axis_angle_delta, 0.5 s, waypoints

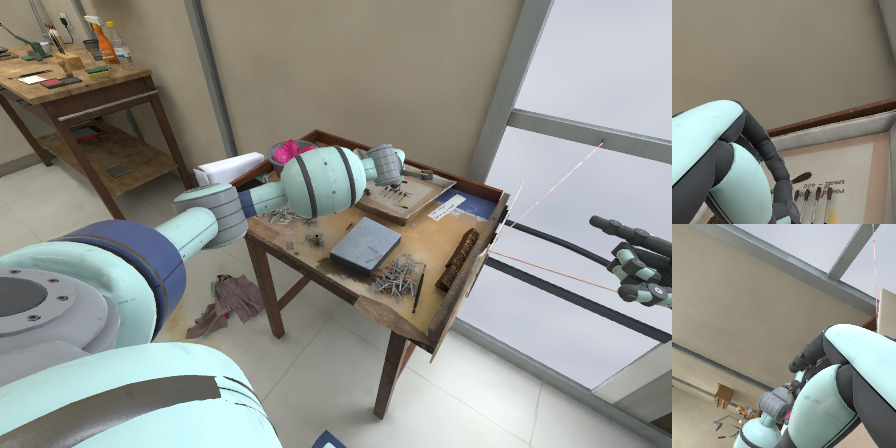R 482 -59 266, -26 95 17, 96 27 -5, 72, tips 15 -12 123, 15 105 124, 6 44 75, -10 40 66. L 736 319 72, 37 2 -93, -82 -46 -34, 0, tips 18 -38 106, 19 -51 108, 7 -44 64, -10 -42 57. Camera 115 50 518, 59 45 -67, 60 -80 -1

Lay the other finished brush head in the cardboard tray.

right position: 0.0 0.0 0.0; rotation: 0.00 -0.87 0.49 0.1; gripper: 7.2; thumb: 0.0 0.0 0.0; index: 0.0 0.0 0.0; middle: 0.0 -0.1 0.1; ring: 0.0 0.0 0.1
left position: 4.8 -3.2 -1.0; rotation: 0.16 0.36 -0.92 30.5; thumb: 0.0 -0.4 -0.2; index: 0.1 0.4 -0.2; middle: 0.0 0.0 0.0; ring: 0.0 0.1 0.0
